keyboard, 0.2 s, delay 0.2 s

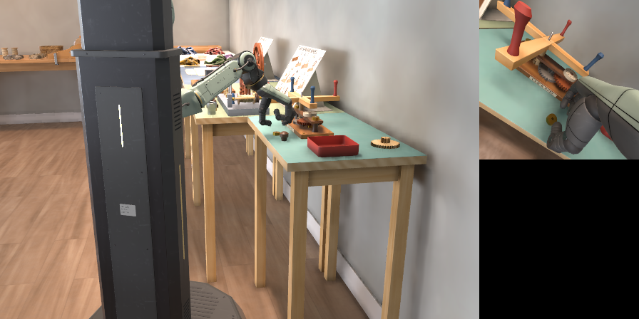R 130 384 1670, 0 100 0, 99 0 16, 21, tips 22 28 129, 22 84 131, 8 52 88, -13 48 79. Base. Camera 1216, 0 29 96, 100 1 0

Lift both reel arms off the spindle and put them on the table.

> r9 x1
